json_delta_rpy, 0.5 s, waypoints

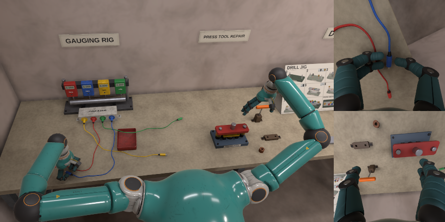R 445 -424 1065, 9 1 -100, 3 100 2, 126, tips 0 -75 146, 12 74 147, -12 74 147. L 326 510 864, 0 0 -100, -85 53 0, 20, tips 0 19 130, 12 -18 130, -12 -18 131. Base. Camera -365 215 1923, 70 -15 -70, -16 -99 5

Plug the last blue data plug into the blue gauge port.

{"right": {"position": {"x": 0.1, "y": -0.1, "z": 0.0}}, "left": {"position": {"x": 0.1, "y": -0.1, "z": -12.7}, "rotation": {"roll": 0.0, "pitch": 0.0, "yaw": 0.5}, "thumb": {"thumb_x": 0.0, "thumb_y": -0.2, "thumb_z": 0.0}, "index": {"index_x": 0.0, "index_y": 0.3, "index_z": -0.1}, "middle": {"middle_x": 0.0, "middle_y": -0.5, "middle_z": -0.1}}, "base": {"forward": 0.2, "left": 0.0, "turn_left": 0.0}}
